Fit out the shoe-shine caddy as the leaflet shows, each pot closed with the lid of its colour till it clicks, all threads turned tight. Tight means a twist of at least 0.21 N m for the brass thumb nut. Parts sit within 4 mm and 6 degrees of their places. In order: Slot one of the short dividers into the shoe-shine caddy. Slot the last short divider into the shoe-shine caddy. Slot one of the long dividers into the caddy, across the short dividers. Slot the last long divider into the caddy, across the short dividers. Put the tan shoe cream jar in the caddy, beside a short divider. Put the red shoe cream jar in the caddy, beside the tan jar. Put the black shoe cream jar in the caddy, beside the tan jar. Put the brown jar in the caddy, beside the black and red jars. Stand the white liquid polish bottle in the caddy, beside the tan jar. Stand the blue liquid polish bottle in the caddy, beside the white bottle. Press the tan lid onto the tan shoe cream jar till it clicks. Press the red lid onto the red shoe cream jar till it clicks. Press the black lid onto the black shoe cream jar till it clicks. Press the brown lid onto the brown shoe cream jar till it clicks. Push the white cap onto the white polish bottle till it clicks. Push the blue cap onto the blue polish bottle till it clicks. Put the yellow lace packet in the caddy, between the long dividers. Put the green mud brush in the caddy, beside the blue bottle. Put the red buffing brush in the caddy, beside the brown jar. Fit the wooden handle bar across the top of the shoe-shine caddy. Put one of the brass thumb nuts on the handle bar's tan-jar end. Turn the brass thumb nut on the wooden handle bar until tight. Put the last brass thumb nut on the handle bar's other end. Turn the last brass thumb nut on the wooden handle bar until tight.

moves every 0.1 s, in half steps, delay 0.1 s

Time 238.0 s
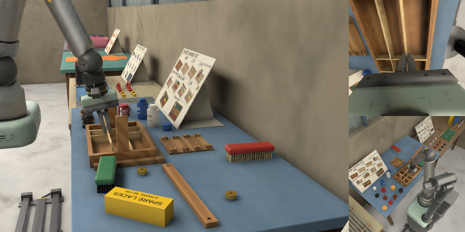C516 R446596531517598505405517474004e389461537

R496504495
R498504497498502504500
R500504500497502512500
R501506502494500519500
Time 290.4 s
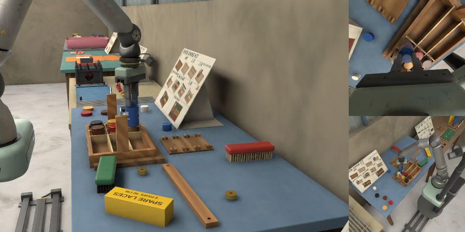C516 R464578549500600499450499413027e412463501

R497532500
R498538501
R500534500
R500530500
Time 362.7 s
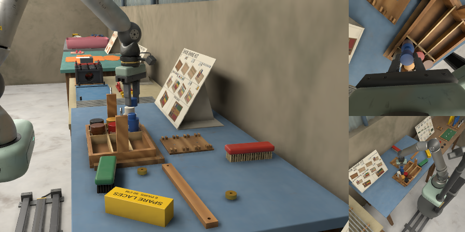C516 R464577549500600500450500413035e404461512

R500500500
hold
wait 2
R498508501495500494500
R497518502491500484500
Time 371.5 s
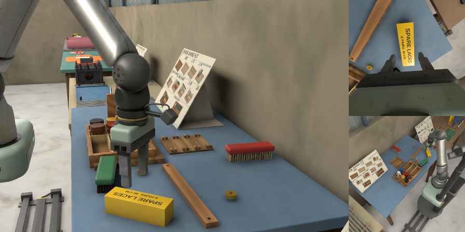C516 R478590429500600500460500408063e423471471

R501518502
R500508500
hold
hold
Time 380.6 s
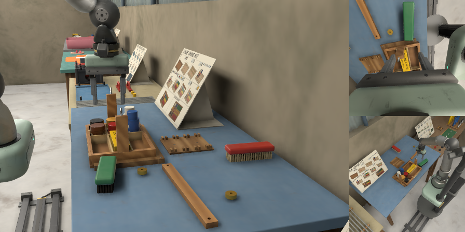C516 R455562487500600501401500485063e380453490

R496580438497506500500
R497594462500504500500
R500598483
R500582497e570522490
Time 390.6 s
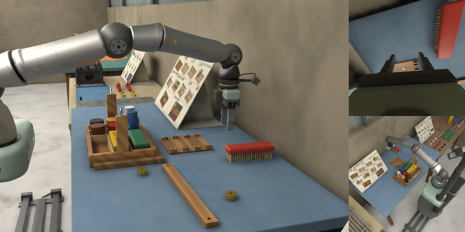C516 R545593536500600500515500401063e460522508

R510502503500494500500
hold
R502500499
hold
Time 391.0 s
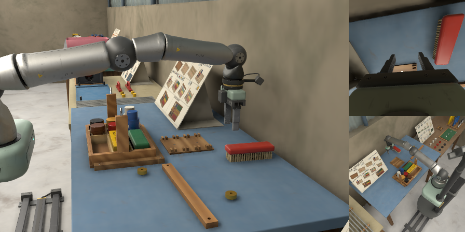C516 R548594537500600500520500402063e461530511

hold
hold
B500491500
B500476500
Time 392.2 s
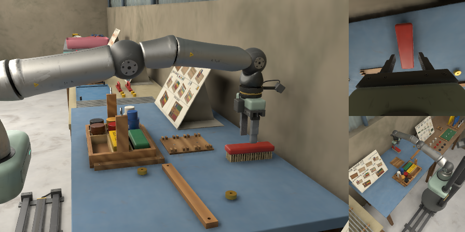C516 R556593507500600500520500402063e469530481

hold
hold
hold
R500504500
R499518498
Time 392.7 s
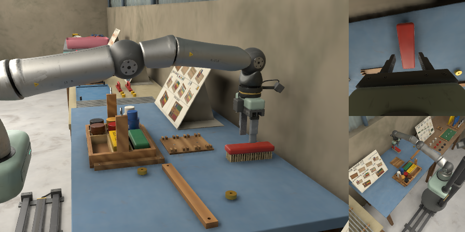C516 R556593508500600500520500402063e469530482

R499534498
R499534498
R499526498
R499516498
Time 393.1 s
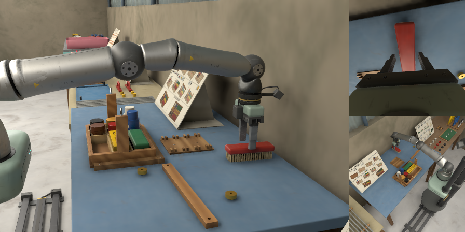C516 R555599508500600500520500402063e469531481

R500510500
hold
hold
R500500500
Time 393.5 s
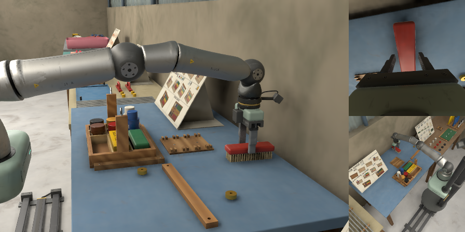C516 R555601508500600500520500402063e470531481

hold
R500500500500500500460
R500500500500500500460
R500500500500500500460
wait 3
R500500500500500500460
R500500500500500500490
R499496498500502500490
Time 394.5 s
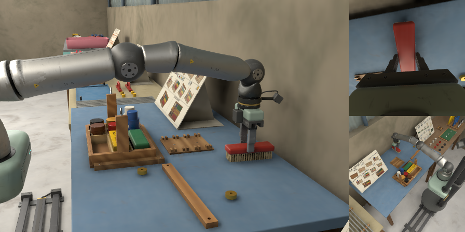C516 R555601508500600500520500402046e470531481

R493472500500504500490
R484448502500506500500
R461442504500514500500
R438452506500524500500
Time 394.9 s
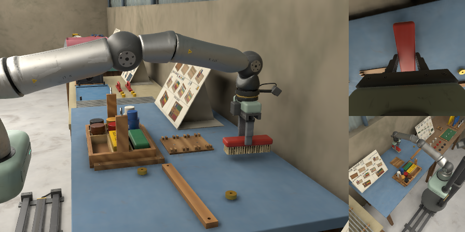C516 R553594508500600500516500401046e468525480

R420454507500530500500
R409454505500534500500
R403454507500536500500
R402454508501536502500
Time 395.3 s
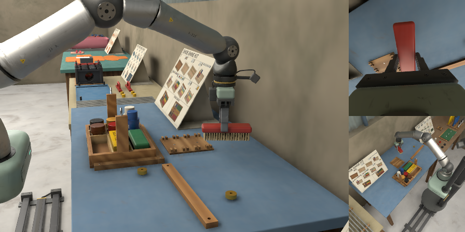C516 R534584509501600500492500400046e457498476

R402454508500538503500
R402454508500538503500
R403454510500536503500
R403454510500536503500
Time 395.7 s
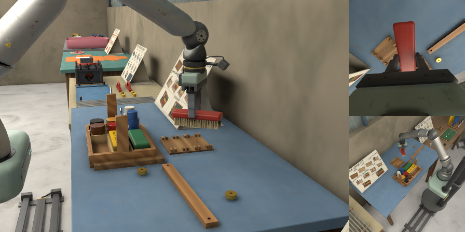C516 R513574511501600500464500407046e441478476

R401454511498536501500
R403454510500536500500
R403454510501538502500
R403454510500538503500
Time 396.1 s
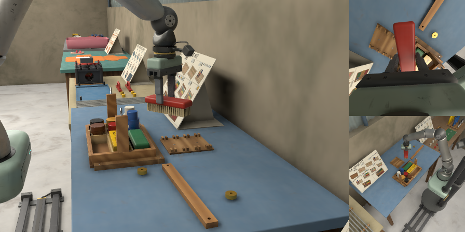C516 R491564513501600500439501421046e422464476

R403454510498536501500
R403454510500536500500
R403454510501536502500
R403454510500536503500
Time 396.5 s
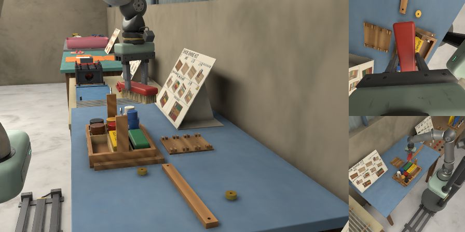C516 R469554514501600500419501442046e402456473

R403464510500536503500
R403478510498536501500
R417512509498532501500
R443560507501522502500
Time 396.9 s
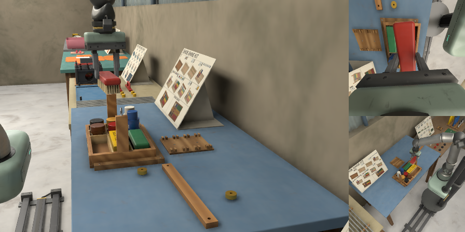C516 R448548516501600499406500466046e384453467

R469592505501512502500
R487604502
R497606500
R500604500
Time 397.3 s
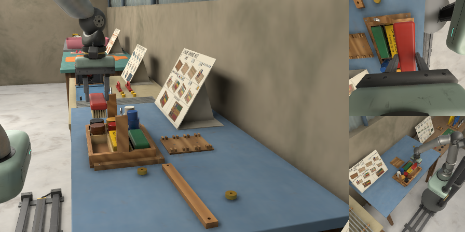C516 R442569517500600500403500474046e387453469

R501586502
R500560500
R500536500
R500518500e520506503
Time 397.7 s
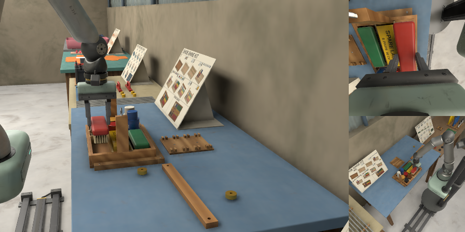C516 R442586517500600500403500474046e401456477

R500508500
hold
hold
hold
hold
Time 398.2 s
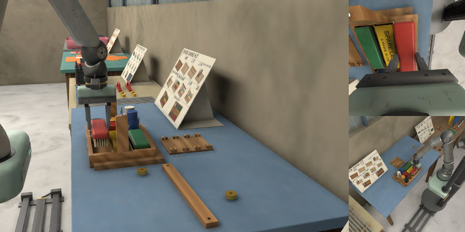C516 R442588517500600500403500474046e403457477

hold
R501516502
R501532502500502500500
R500538500
R497534500
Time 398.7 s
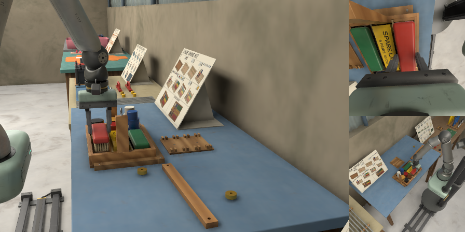C516 R442592517500600500403500475046e406458479

R497530500
R499524498
R500514500
R500508500
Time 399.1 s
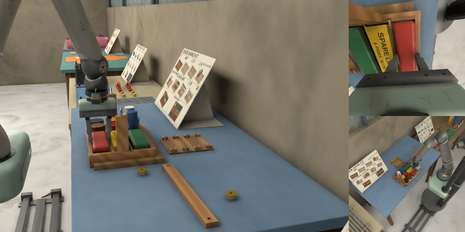C516 R442598517500600500403500475046e411461483

hold
hold
R500502500500500500510
R500502500500500500506
hold
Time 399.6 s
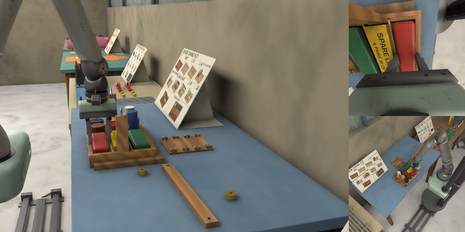C516 R442599517500600500403500475046e412461483

hold
R500494500
R500470500
R500442500
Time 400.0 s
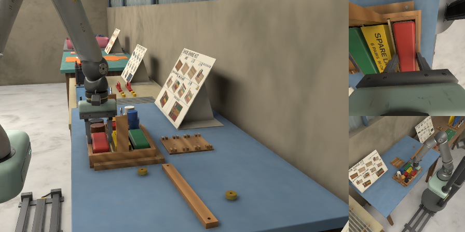C516 R442599517500600500403500475052e412461483

R499416498
R500400500
R502392499
R507394492500500500492
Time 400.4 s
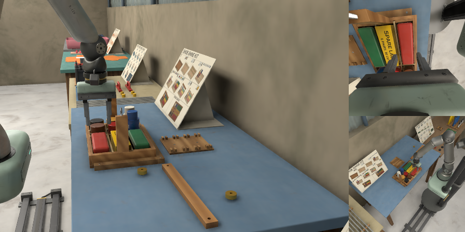C516 R442581517500600500403500475052e398455475

R527410473500498500500
R550432453
R565470437
R574504428498498501500
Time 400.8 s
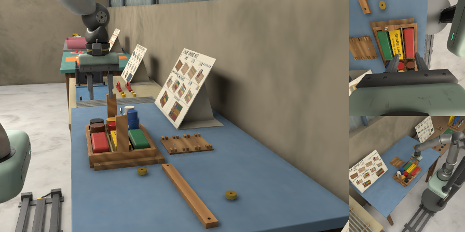C516 R448561511501600500403501474044e386453467

R577520426
R577524426500498500500
R576526424
R577526423499498498500
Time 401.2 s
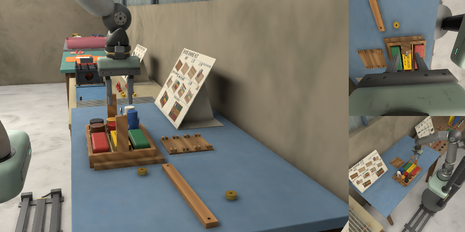C516 R464564495500600500404500472044e395454467

R576526424
R574524425499498498500
R574526425
R574526425500498500500
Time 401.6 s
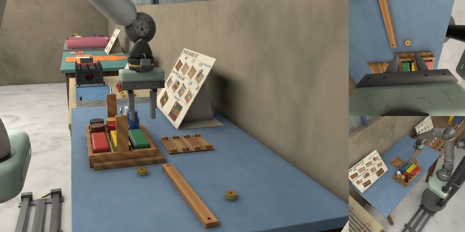C516 R481570478500600500404500471044e409458466

R575528427500498500500
R574532428e567534470
R566548434499498498500
R556568444
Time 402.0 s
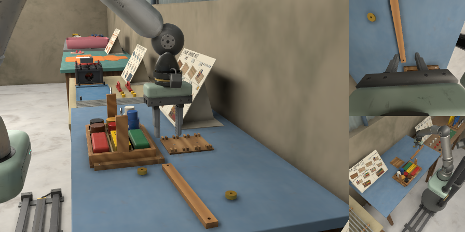C516 R498576462499600500405499470044e425465461

R538584464
R523588481
R510572493
R502548499
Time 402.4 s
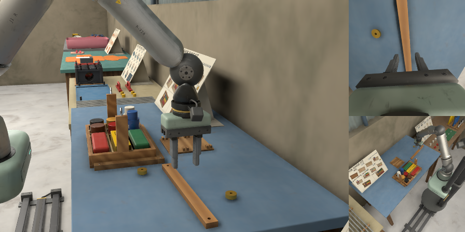C516 R507593453500600500405500469044e439475457

R498526501
R498514501
R500506500
hold
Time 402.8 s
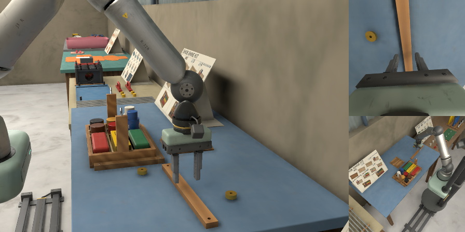C516 R507601453500600500405500469044e443478457

hold
R500518500
R498534501
R500536500
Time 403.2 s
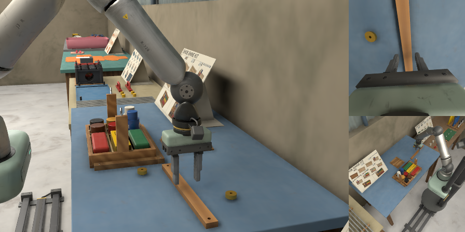C516 R507602453500600500405500469044e444479457

R500526500
R500516500
R500508500
R500504500
